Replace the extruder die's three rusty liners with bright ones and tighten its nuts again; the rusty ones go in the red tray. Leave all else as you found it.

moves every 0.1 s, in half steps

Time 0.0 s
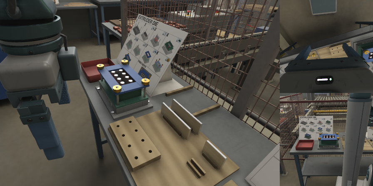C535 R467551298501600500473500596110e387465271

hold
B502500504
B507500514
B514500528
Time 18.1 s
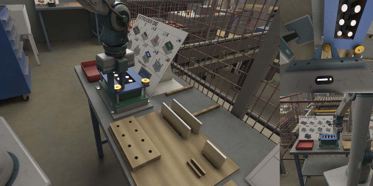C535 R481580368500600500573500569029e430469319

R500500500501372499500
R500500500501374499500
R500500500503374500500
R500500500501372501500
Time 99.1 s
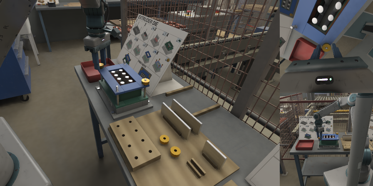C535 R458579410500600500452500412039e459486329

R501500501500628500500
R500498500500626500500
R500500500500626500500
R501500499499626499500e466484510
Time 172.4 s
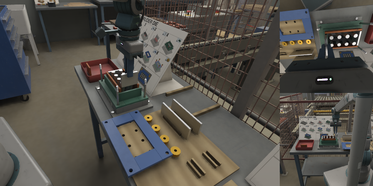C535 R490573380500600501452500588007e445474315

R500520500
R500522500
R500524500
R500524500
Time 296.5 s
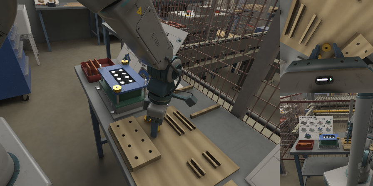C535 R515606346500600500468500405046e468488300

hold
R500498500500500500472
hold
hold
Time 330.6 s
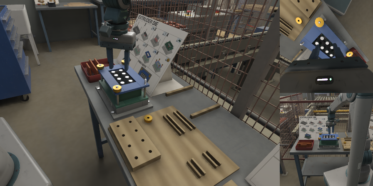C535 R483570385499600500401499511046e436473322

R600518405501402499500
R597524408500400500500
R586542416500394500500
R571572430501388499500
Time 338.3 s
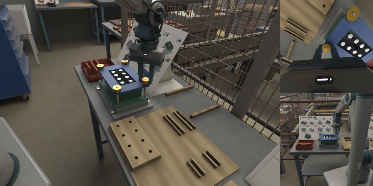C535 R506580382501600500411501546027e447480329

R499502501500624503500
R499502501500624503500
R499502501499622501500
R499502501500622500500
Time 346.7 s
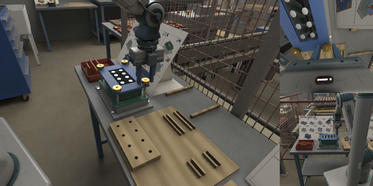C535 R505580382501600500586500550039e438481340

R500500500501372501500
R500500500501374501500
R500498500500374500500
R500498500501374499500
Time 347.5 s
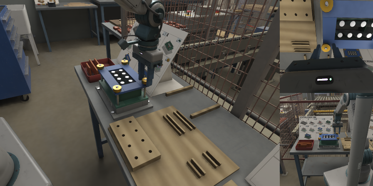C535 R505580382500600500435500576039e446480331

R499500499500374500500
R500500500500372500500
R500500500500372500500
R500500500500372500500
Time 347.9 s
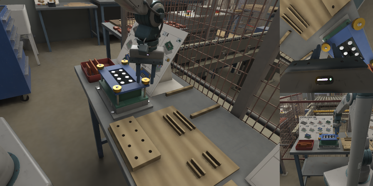C535 R505580382500600500400500498039e449480327

R500500500500374500500
R500500500501374501500
R500500500501374501500
R501500499500372500500
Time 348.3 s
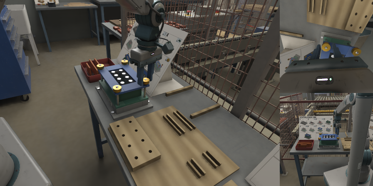C535 R505580382500600500437500422039e453481323

R500500500501372499500
R500500500500372500500
R500500500501374501500
R500500500501382501500
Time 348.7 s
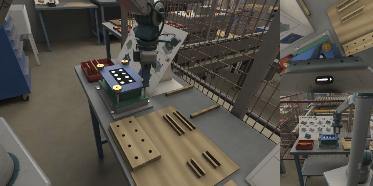C535 R505580382500600500521500402039e458482319

R500500500501422501500
R499498499500466500500
hold
R500500500
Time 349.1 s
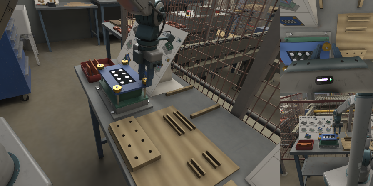C535 R505580382500600500553500415039e459483316

hold
R500500500500528500479
R500500500500574500500
R499500501500610500500
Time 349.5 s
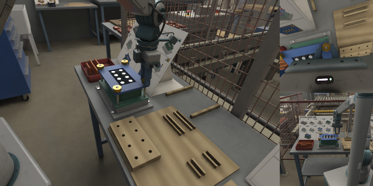C535 R505580382500600500524500403027e458483318

R499500501500624500500
R499500501499628499500
R499500501499628499500
R500500500500628500500
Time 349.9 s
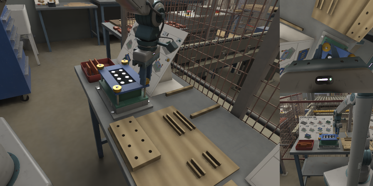C535 R505580382500600500441501419027e454481322

R499500499500628500500
R499500499499628501500
R499500499499626501500
R497500500499626501500
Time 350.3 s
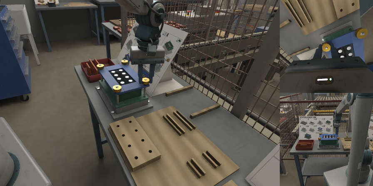C535 R506580382501600501400501494027e450480327

R497500500499628501500
R497500500499628501500
R497500500499628501500
R497500500499626501500
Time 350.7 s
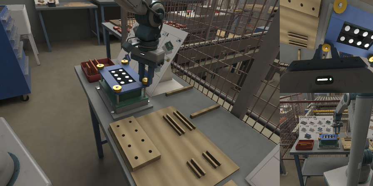C535 R506580382501600500432500573027e446480331

R497500500499626501500
R497500500500628503500
R497500500500628503500
R496502501500628503500
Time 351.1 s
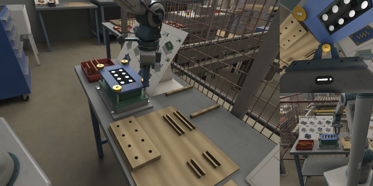C535 R506580382501600500512500599027e442480335

R496502501499628501500
R496502501499628501500
R496502501499626501500
R496502501500626503500
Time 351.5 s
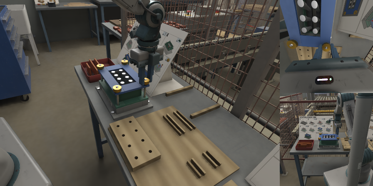C535 R506580381501600500584499554027e439481340

R496502501500626503500
R497502503500628503500
R497502503499628501500
R497502503499602501500
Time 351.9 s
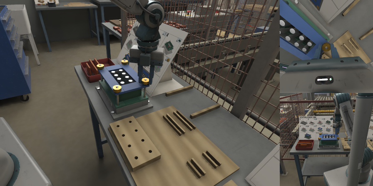C535 R505580381501600500595499470027e435482345

R497502503499554501500
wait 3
R500500500500500500500
hold
hold
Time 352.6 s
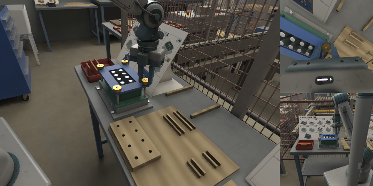C535 R505580381501600500590499456027e434483346

hold
R499500501501450501514
R497502503501400501512
R500500500500372500500
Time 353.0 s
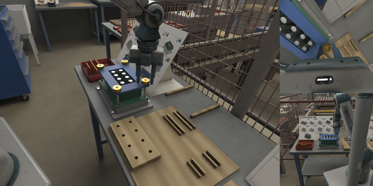C535 R505580382500600500600500498039e435482344

R500500500500372500500
R500500500500374500500
R500500500500374500500
R500500500500372500500
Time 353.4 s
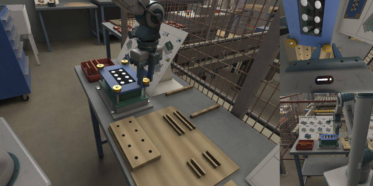C535 R505580382501600500566500575039e439481340

R500500500501372501500
R501500499501372501500
R501498499503374500500
R500498500501374499500
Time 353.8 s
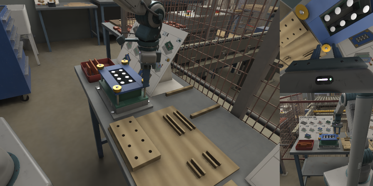C535 R505580382500600501484499599039e443480335

R497500500500374500500
R500500500500372500500
R500500500500372500500
R501500499500372500500
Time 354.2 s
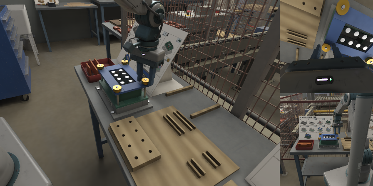C535 R505580382500600500414500550039e446480331

R499500499500372500500
R500500500501374501500
R500500500501374501500
R500500500500374500500
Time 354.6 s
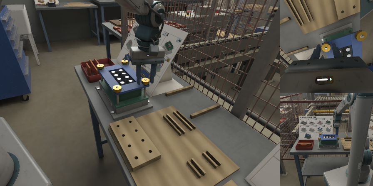C535 R505580382500600500406500466039e450480327

R500500500501372499500
R500500500501372499500
R500500500500372500500
R500500500500374500500
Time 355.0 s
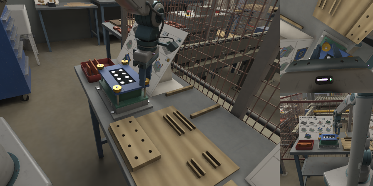C535 R505580382501600500467500406039e454481322

R500500500501374501500
R499500499501374501500
R500500500500380500500
R500500500500420500500
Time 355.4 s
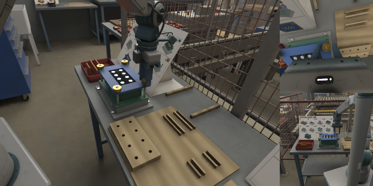C535 R505580382500600500547500412039e458483318

hold
hold
hold
R500500500500548500479
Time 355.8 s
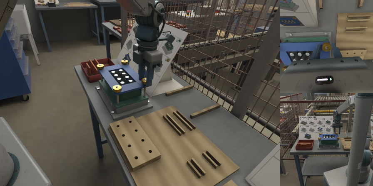C535 R505580382500600500551500414039e459483317

R500500500500598500500
R499500501500626500500
R499500501500628500500
R500500500500628500500
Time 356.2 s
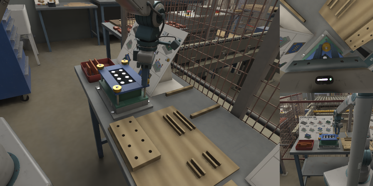C535 R505580382500600501470501405027e455481321

R500500500499628499500
R500500500497626500500
R499500499499626501500
R499500499499628501500
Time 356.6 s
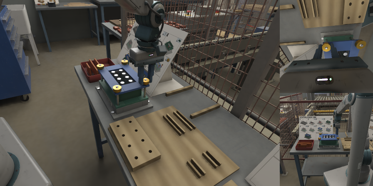C535 R505580382501600501408501462027e451480325

R499500499499628501500
R499500499499628501500
R497500500499626501500
R497500500499628501500
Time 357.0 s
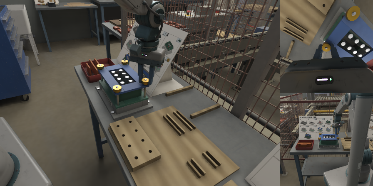C535 R506580382501600501412501547027e447480330

R496500498499628501500
R496500498499628501500
R496500498499626501500
R496500498500626503500
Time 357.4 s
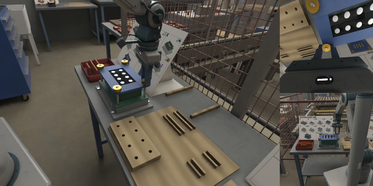C535 R506580382501600500480500598027e443480334

R496500501500626503500
R496500501500628503500
R496500501499628501500
R496500501499628501500
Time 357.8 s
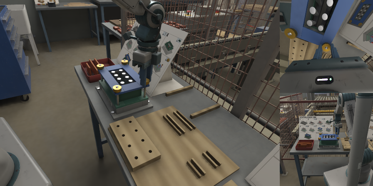C535 R506580381501600500563499578027e440481338

R496500501500626503500
R496500501500626503500
R497500503500626503500
R497500503499628501500
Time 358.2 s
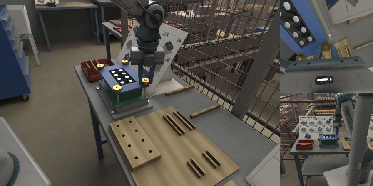C535 R506580381501600500600499502027e436482343

R497500503499620501500
R497500503499578501500
R497500503501532501500
R499500501501506501500
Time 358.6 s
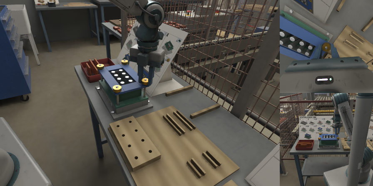C535 R505580381501600500590499457027e433483347

hold
hold
R497500503501450501514
R497500503501400501512
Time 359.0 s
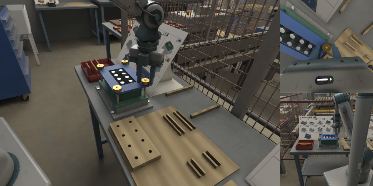C535 R505580382500600500597500476041e434483346

R499500501500372500500
R501500499500372500500
R500500500500374500500
R501500499501374501500
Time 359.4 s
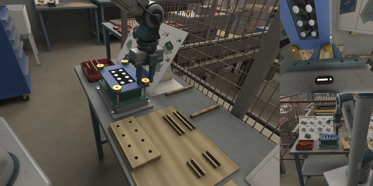C535 R505580382501600500581500559039e438481341

R500498500501372501500
R500500500500372500500
R500500500501372499500
R500500500500374500500
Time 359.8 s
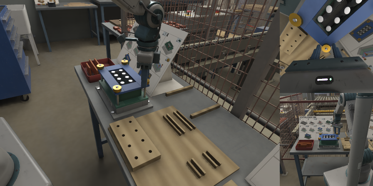C535 R505581382501600500505500600039e442480336

R501498499501374501500
R500500500500372500500
R500500500500372500500
R500500500500372500500
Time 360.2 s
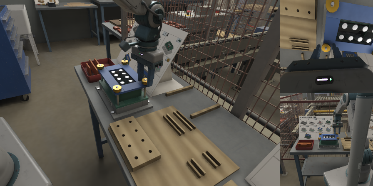C535 R505580382501600500427501568039e445480332

R500500500501374501500
R500500500501374501500
R499500499500374500500
R500500500501372499500
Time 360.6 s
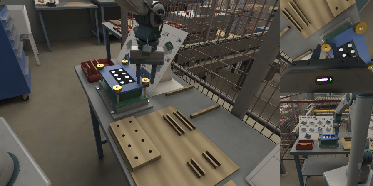C535 R505580382500600500401500487039e449480328

R500500500500372500500
R500500500500372500500
R500500500500374500500
R500500500501374501500
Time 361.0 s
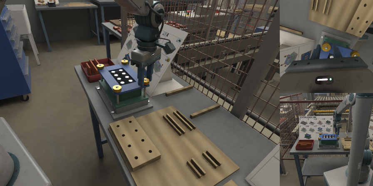C535 R505580382500600500446500416039e453481324

R500500500501374501500
R500500500501372501500
R499500499501372499500
R501500499501380499500
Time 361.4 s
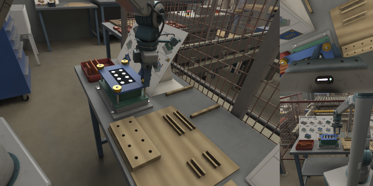C535 R505580382501600500531500405039e457482319

R500500500500422500500
R500500500500468500500
hold
R500498500500500500500
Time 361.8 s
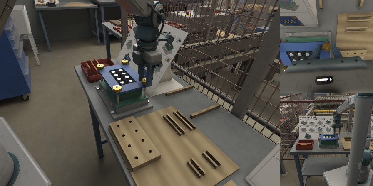C535 R505581382501600500553500415039e459483317

hold
hold
R500502500500546500479
R500502500500592500500
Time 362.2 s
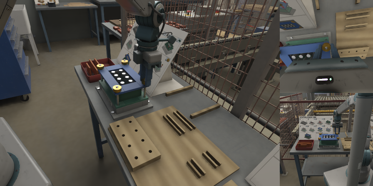C535 R505580381500600500536500407027e459483318

R499500501500618500500
R499500501500620500500
R499500501500620500500
R500500500500620500500
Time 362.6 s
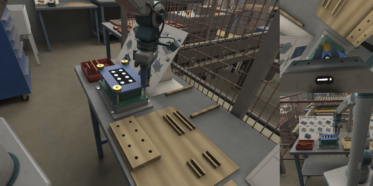C535 R505580382500600500456501410027e454481322

R500500500500620500500
R499500499499620501500
R499500499499620501500
R497500500499618501500
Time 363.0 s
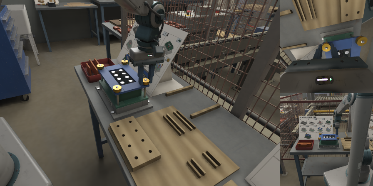C535 R506580382501600501404501472027e450480326

R497500500499618501500
R497500500499620501500
R497500500499620501500
R497500500499616501500
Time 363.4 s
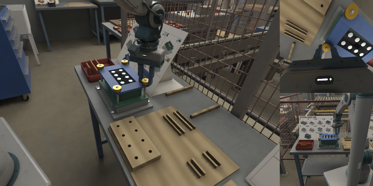C535 R506580382501600501414501551027e447480330

R497500500499596501500
R497500500499574501500
R497500500500560503500
R497500500500558503500
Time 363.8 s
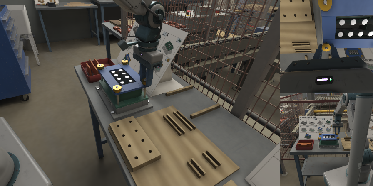C535 R506580382501600500451500587027e444480333

R497500500500558503500
R497500500499556501500
R496500501499556501500
R496500501499558501500
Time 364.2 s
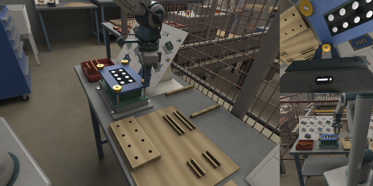C535 R506580382501600500488500599027e443480335

R496500501500558500500
R496500501500558500500
R496500501501558501500
R496500501500558503500
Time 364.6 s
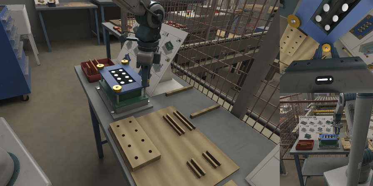C535 R506580381501600500528499596027e441480337

R496500501500558503500
R496500501500556500500
R496500501500544500500
R496500501500530500500
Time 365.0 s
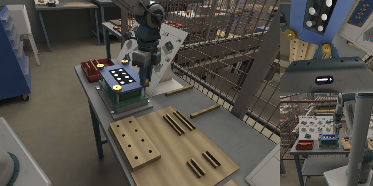C535 R506580381501600500557499582027e440481339

R496500501500524503500
R496500501500522503500
R496500501501522501500
R496500501500520500500
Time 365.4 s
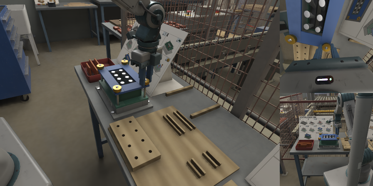C535 R506580381501600500568499573027e439481340

R496500501500520500500
R500500500500496500500
hold
hold
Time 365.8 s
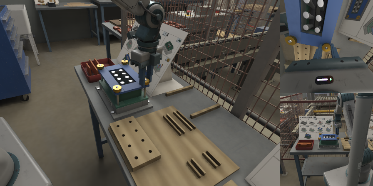C535 R506580382501600500569499572027e439481340

hold
hold
R500500500500498500515
hold
hold
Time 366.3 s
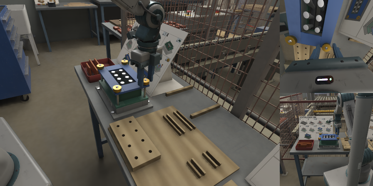C535 R506581382501600500569499573042e439481340

hold
R499494499
R499476499
R499460499500492500500
